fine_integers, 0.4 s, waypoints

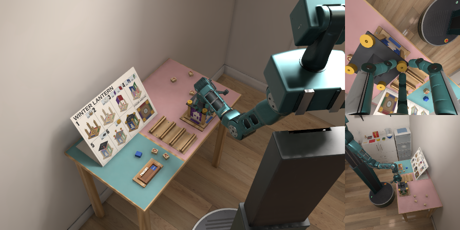R 499 140 141, 0 0 -100, -85 53 0, 32, tips 0 -24 152, 22 12 152, -21 12 152. Base. Camera -589 433 1469, 62 -7 -78, -10 -99 1
49858,14017,14087,15231,-27431,-19,3212,0,-2431,15200,2150,1241,15233,-2073,1197,15188,0,0,0

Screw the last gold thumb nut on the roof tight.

49985,14034,13788,23281,-21213,96,3209,0,-2439,15191,2067,1199,15213,-2088,1190,15183,-20,0,2
